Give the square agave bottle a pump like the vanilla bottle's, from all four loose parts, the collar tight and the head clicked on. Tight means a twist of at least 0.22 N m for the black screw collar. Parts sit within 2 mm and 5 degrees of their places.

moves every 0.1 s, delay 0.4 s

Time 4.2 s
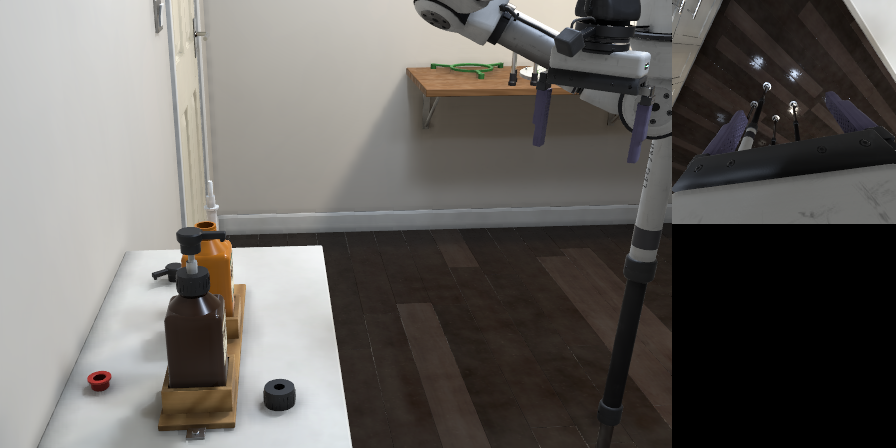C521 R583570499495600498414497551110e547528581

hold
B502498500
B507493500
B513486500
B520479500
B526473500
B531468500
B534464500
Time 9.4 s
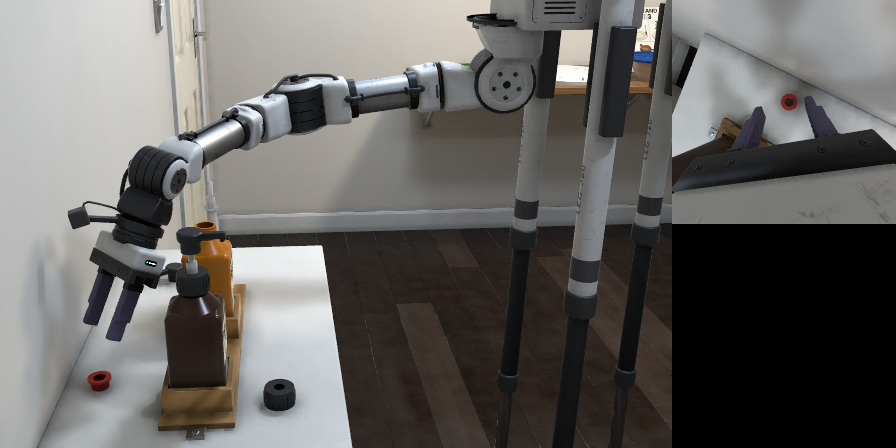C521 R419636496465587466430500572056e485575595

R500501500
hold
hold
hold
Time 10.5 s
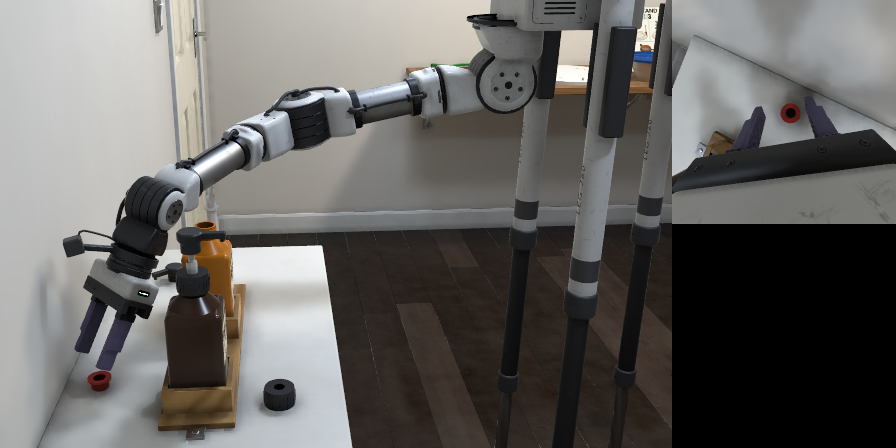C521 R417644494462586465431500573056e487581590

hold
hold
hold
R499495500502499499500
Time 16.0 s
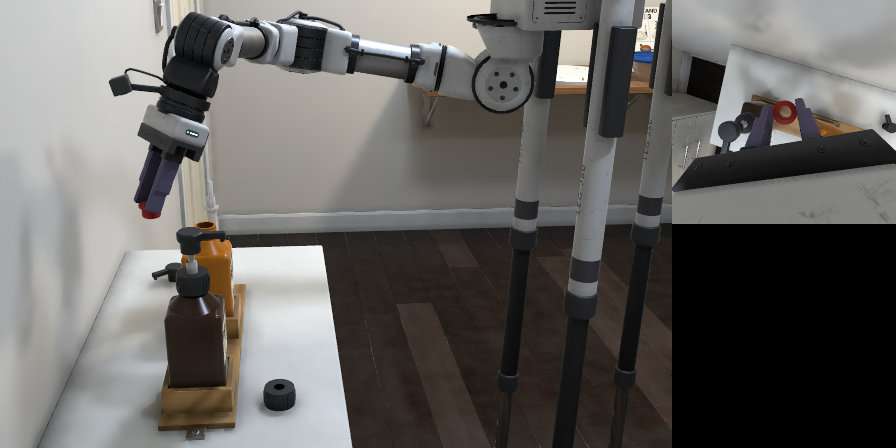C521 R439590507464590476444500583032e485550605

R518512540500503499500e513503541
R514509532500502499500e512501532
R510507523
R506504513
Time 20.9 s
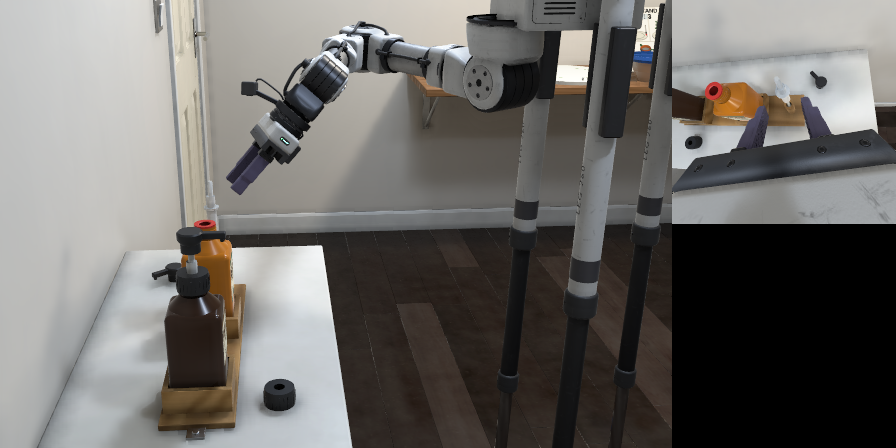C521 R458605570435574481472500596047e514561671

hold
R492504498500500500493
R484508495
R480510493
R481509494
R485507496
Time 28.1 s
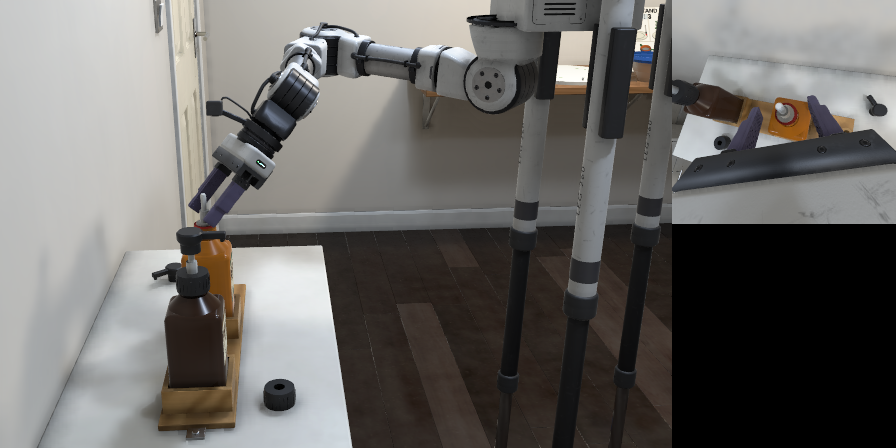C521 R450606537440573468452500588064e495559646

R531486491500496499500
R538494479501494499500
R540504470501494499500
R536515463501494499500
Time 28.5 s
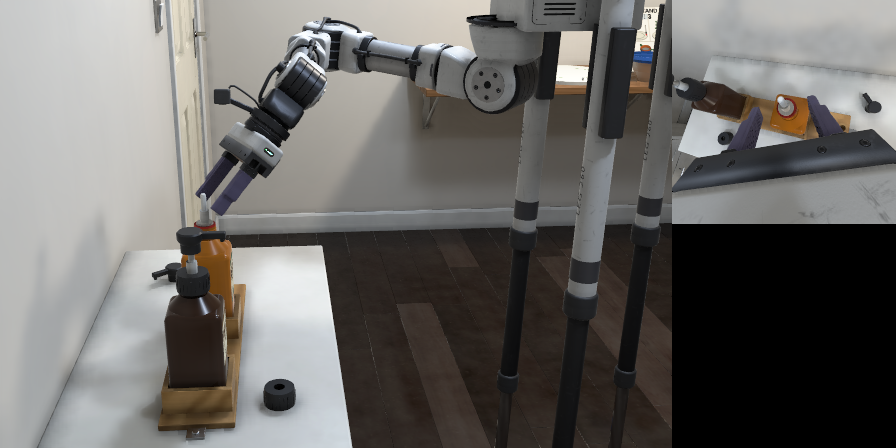C521 R454601538440573467452500588064e496556648

R530524460500493499500
R524530459500493499500
R519535460500493499500
R515538461500493499500
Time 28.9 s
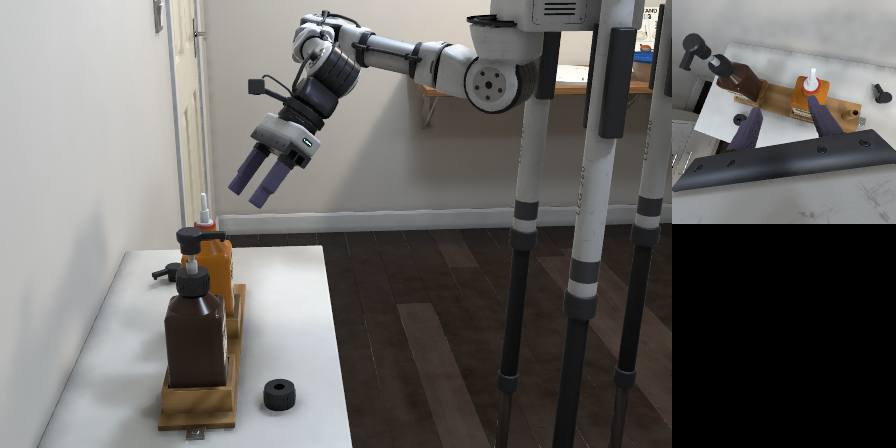C521 R470598530444574463446500584064e494553642

R512540462500494499500
R510541463501494499500
R508542465501493499500
R506543469500493500500
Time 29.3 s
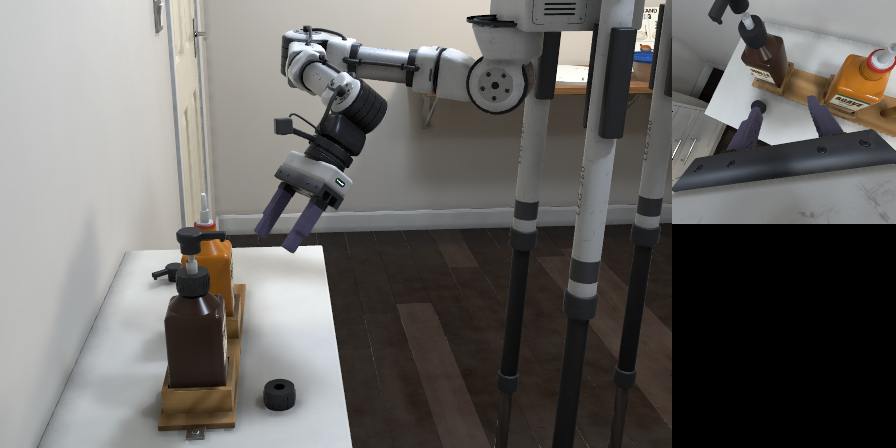C521 R481610513449575459437500578064e487559625

R503540475500494500500
R500534482500496499500
R498524489500497499500
R498513495
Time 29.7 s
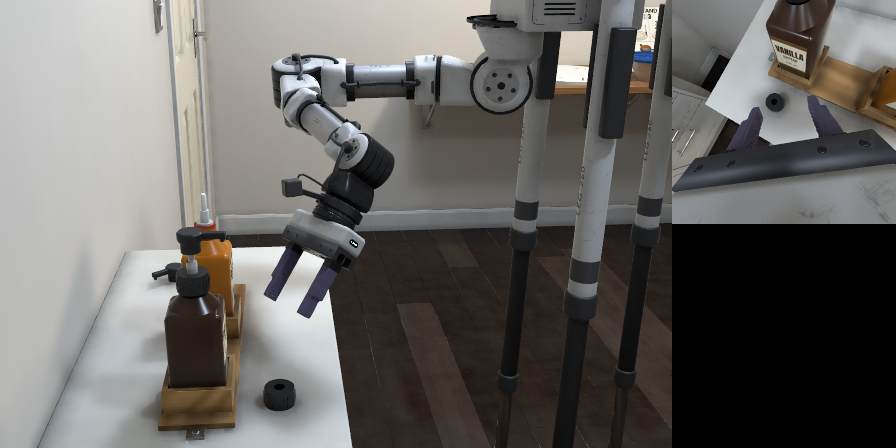C521 R486628497454576455430500572064e485570609

R499505499
hold
hold
R500500500
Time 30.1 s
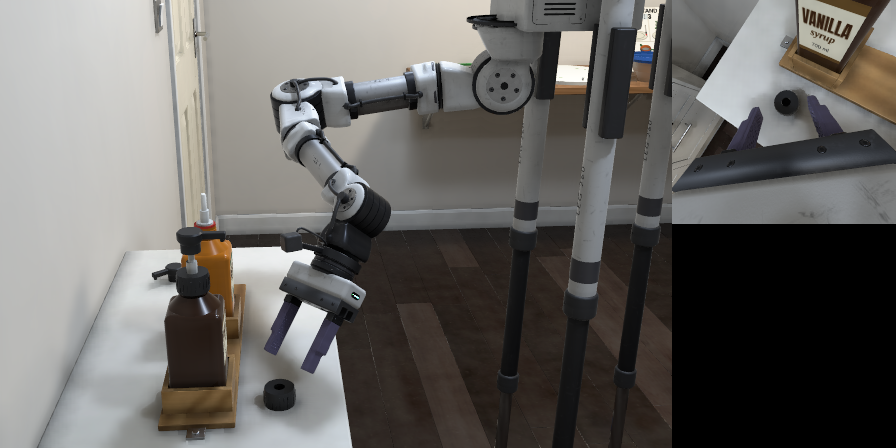C521 R486643489457577452425500567064e485578602

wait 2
R496507497
R492513494
R492517493
R494517495
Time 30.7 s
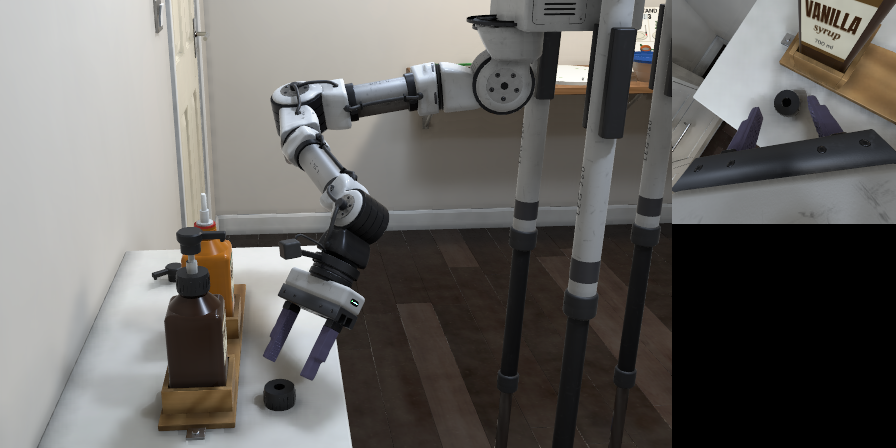C521 R486644489458577452425500566064e485579602

R496514497
R497510498
R498505499
R500502499
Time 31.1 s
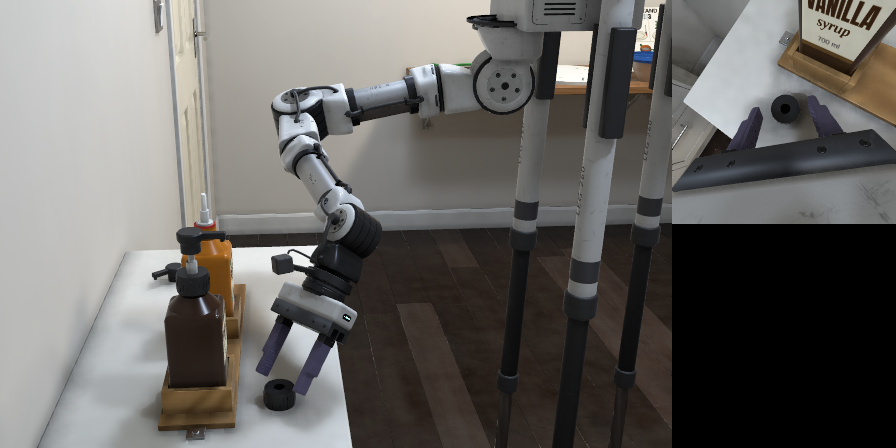C521 R483650486458577452425500566064e486581600

hold
hold
R500500500500500500460
R500500500500500500460
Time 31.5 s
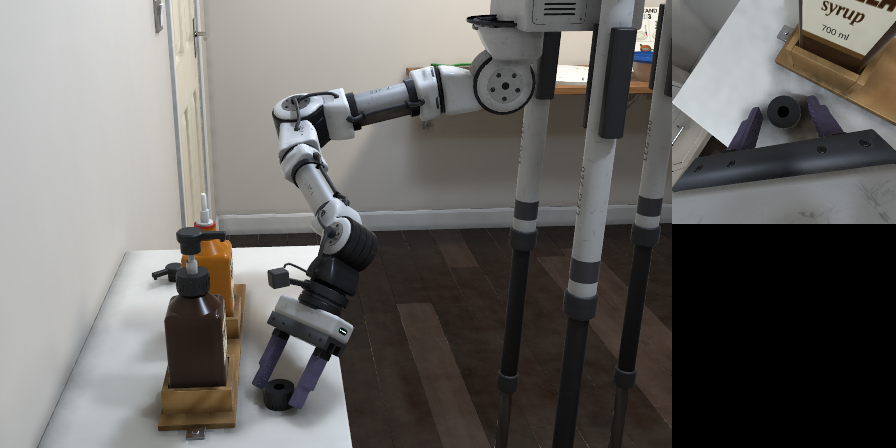C521 R482653486457577452425500566064e486584599

R500500500500500500460
R500500501500500500460
R500500501500500500460
R500500500500500500490
R500498500500500500490e499494499
R500486500500500500490e498488500
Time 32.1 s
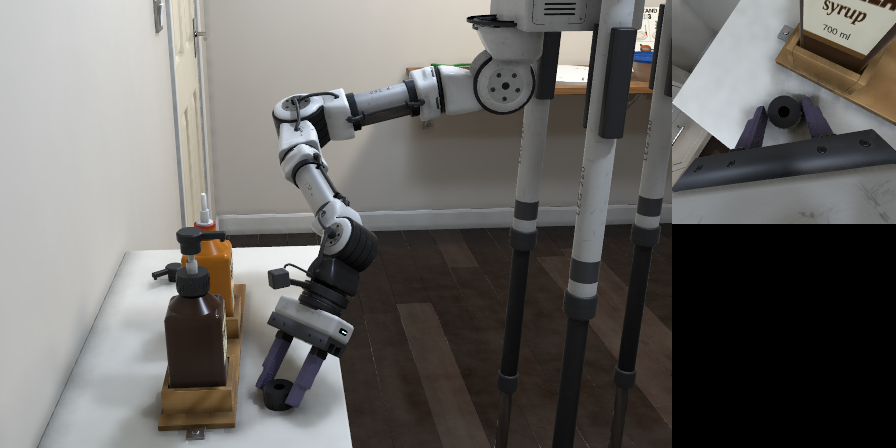C521 R482653485458577452425500566042e486584599

R500472502
R497461509
R494456517
R491456525
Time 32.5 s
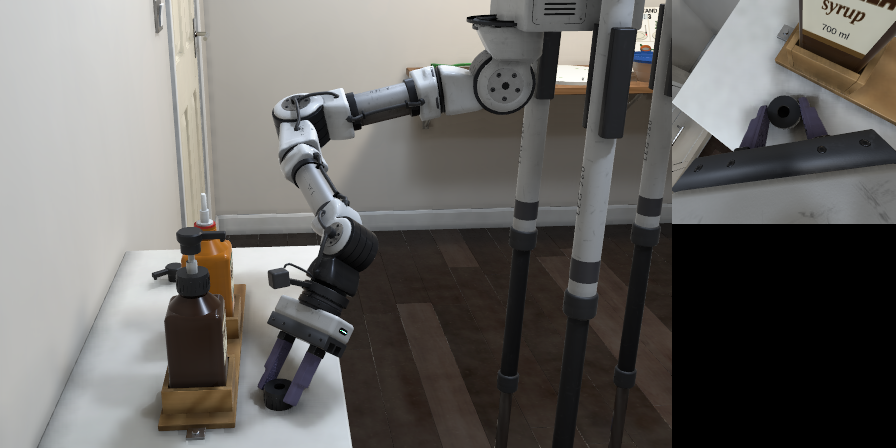C521 R482653486458577452425500566042e486583599

R489459531
R488463535
R487465537
R486467539
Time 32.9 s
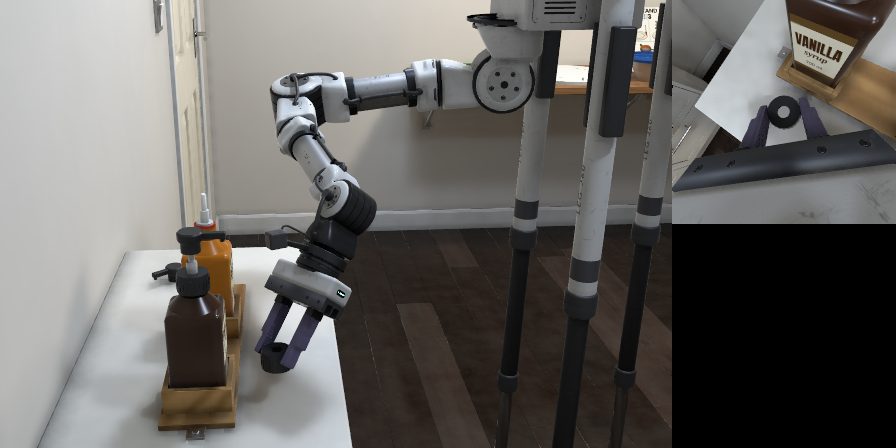C521 R481638489457577452425500566042e485574604

R486468540e514472544
R486469541e517474544
R487469541
R486469541
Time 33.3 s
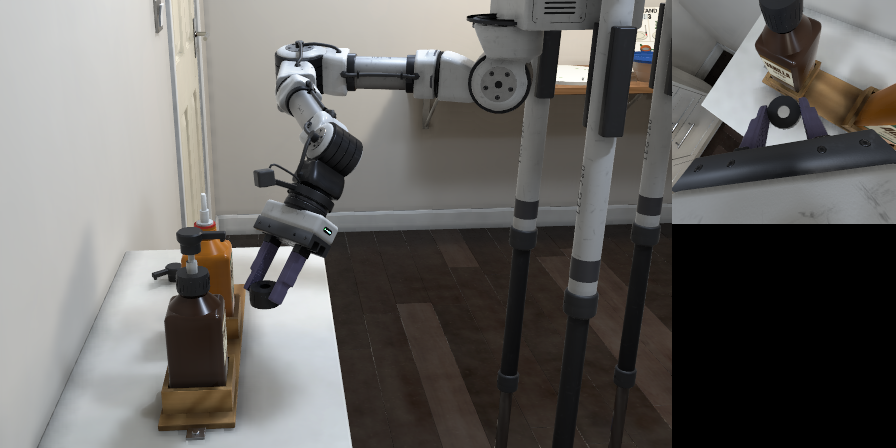C521 R476621504457577452425500567042e486562621

R486471540
R487473538
R489475534
R490480526501499500500
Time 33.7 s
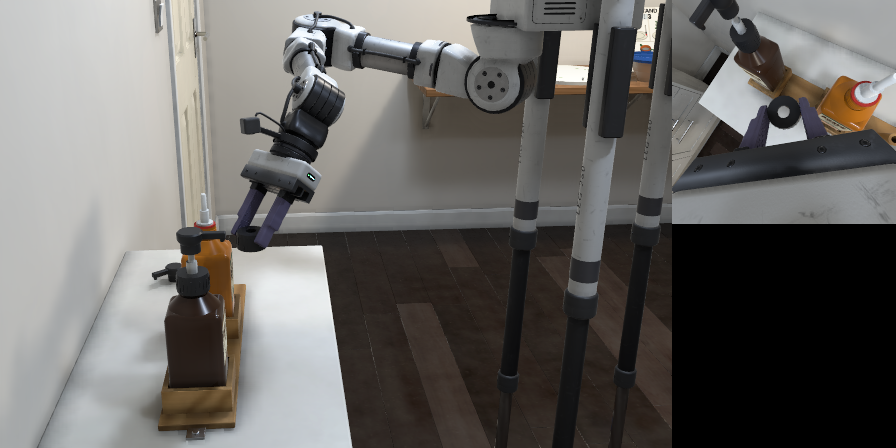C521 R470607521457577452425501567042e493552640

R492485519e514491515
R496492511
hold
R499500501
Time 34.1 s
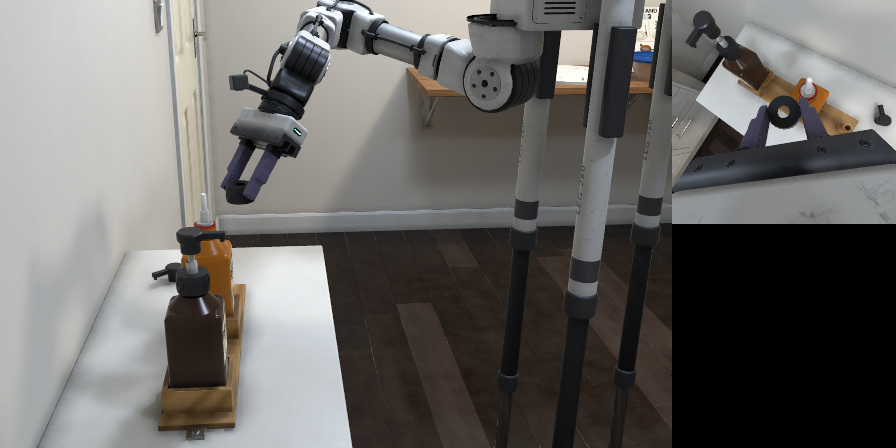C521 R464595538458577452426501567042e503546656

hold
R500500500
hold
hold
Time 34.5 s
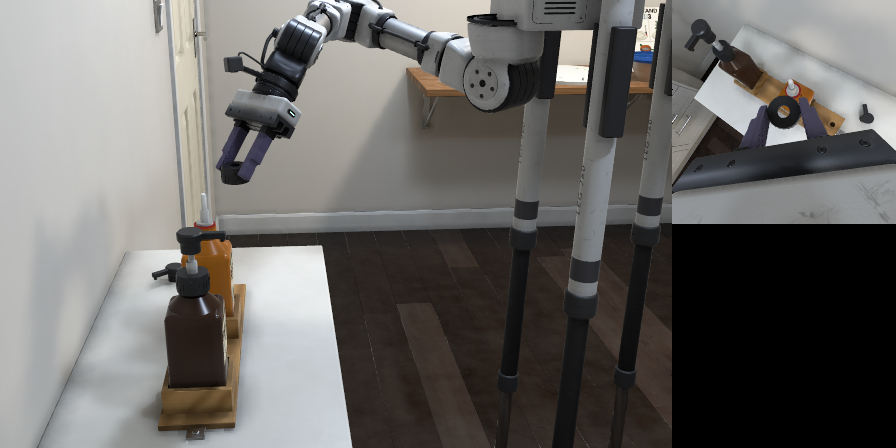C521 R462591543458577452425500566042e507544660

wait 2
R492500495
R485501491
R480501487
R478501486
R481503488
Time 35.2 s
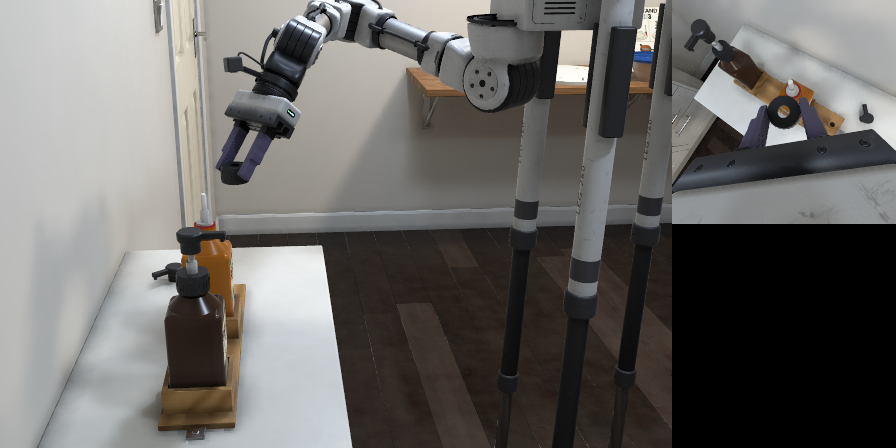C521 R462591543458577452425500566042e507544660

R487506492
R493513496
R497519499e498507500
R499522500e498509500
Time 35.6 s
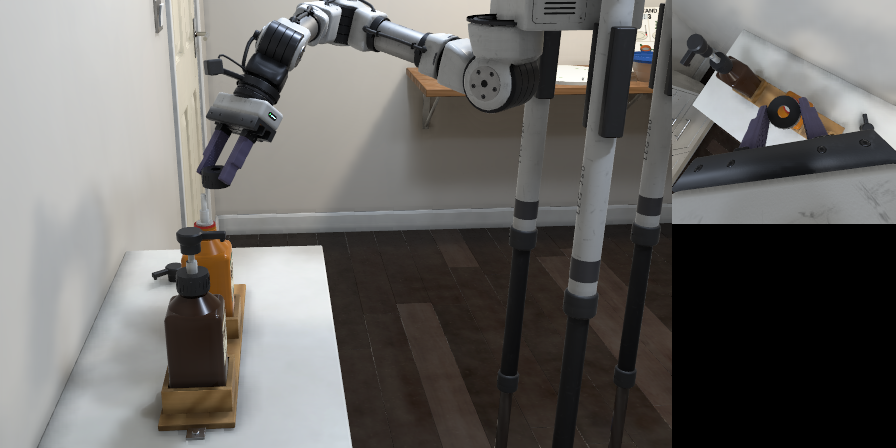C521 R454591538458577452425500566042e502545654

R500521500e498510500
R501517500e498509499
R500512500e499507501
R500509500e499505500
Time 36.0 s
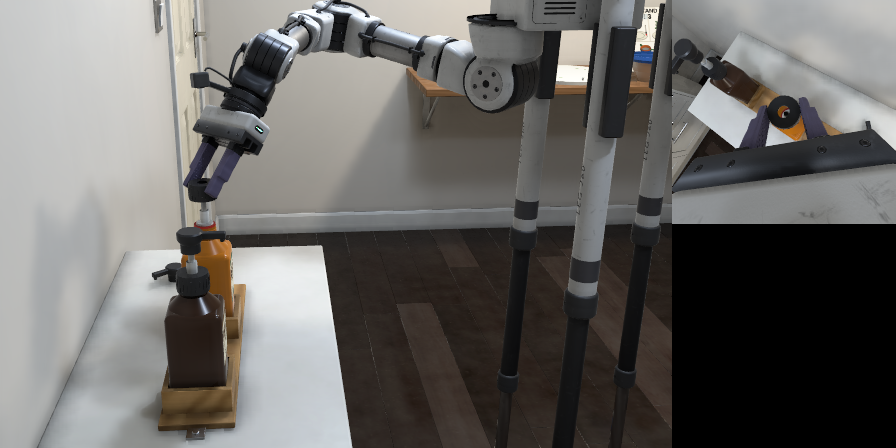C521 R450597536458577452425500566042e500548651

R500508500e499504499
Re500502501
hold
R500500500
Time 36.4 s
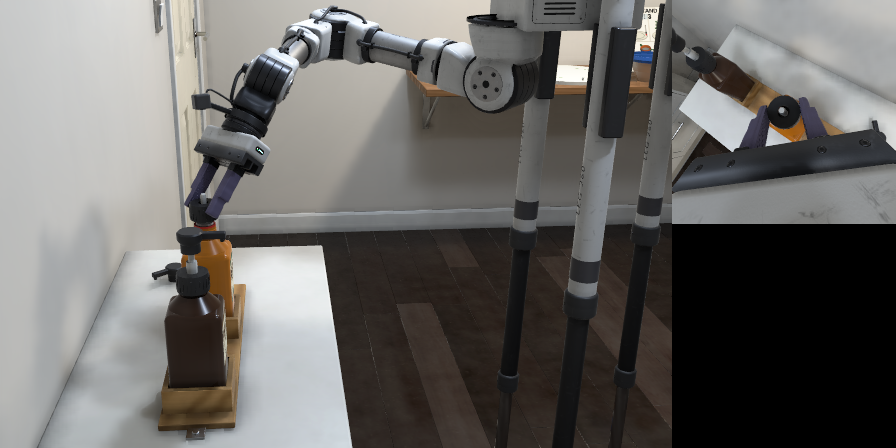C521 R450604536458577452425500566042e499552651

hold
hold
hold
R500503500
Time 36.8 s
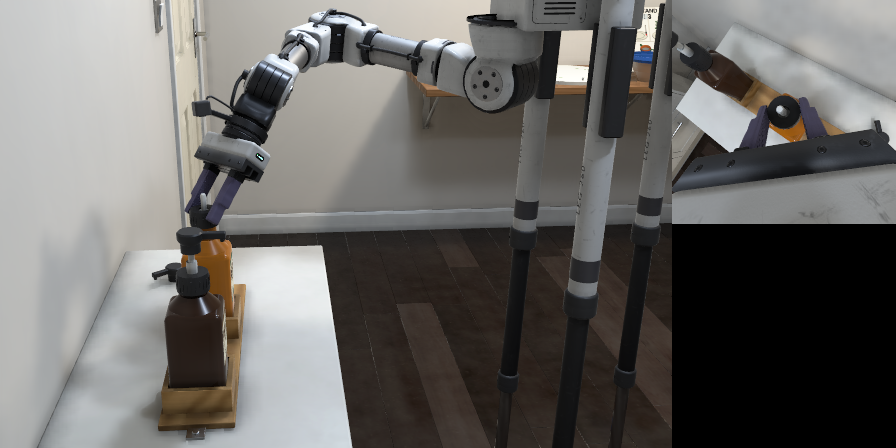C521 R450606536458577452425500566042e499553651

R500506500
R500506500
hold
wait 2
R500500500499500501512
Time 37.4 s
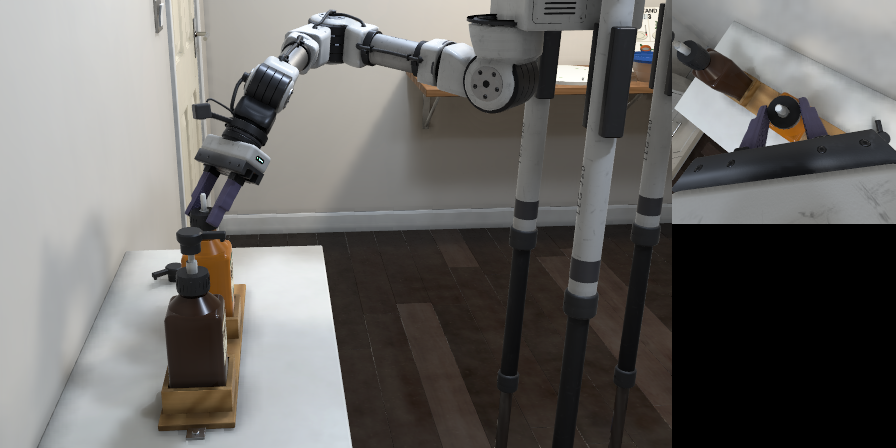C521 R450608536458577452425500566042e499553651

hold
R500500499500500500500
hold
R500500500501500499500
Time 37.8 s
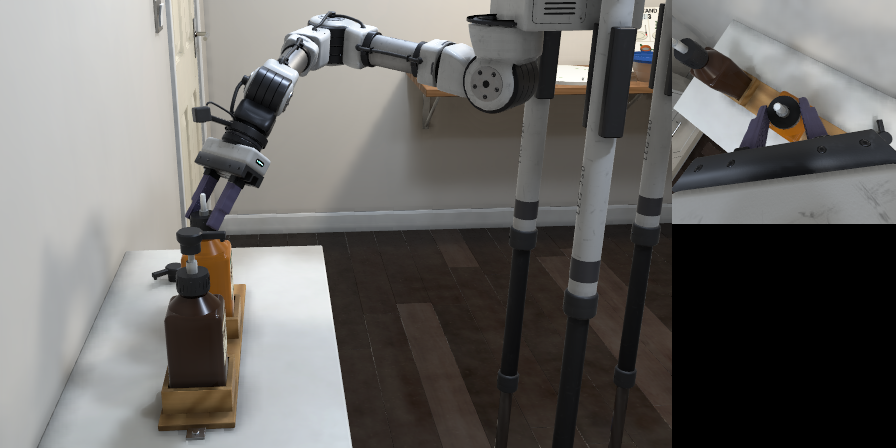C521 R450609536458577452425500566041e498554651

R501501502505500496500
R502502503509500492500
R502502502512500489500
R502501502513500488500
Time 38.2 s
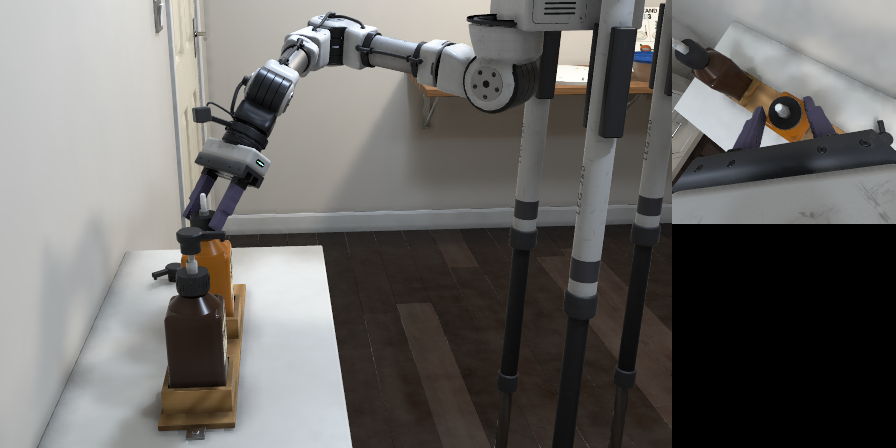C521 R450609536458577452425500566054e498554651

R502501501513500489500
R501502501512500489500
R501502501512500488500e491490473
R501502501513500488500
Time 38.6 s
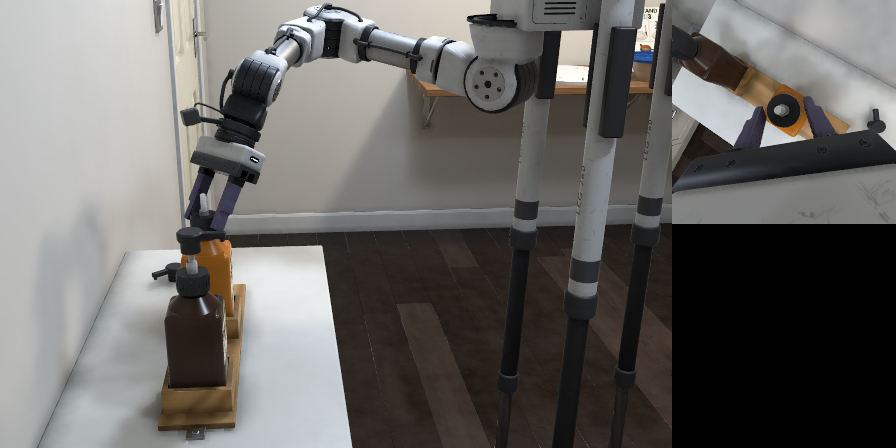C521 R451609537468587463425500566054e496550646

R501501500512499489500
R501501500512499490500
R501501501510500491500
R500501500508500493500
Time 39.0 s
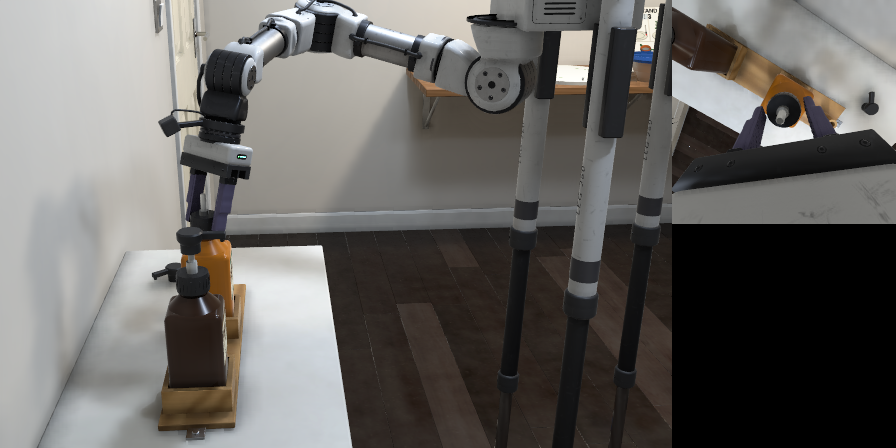C521 R451610537483597480425500567054e492545635

R500501500505500496500
R500500500503500498500
hold
hold
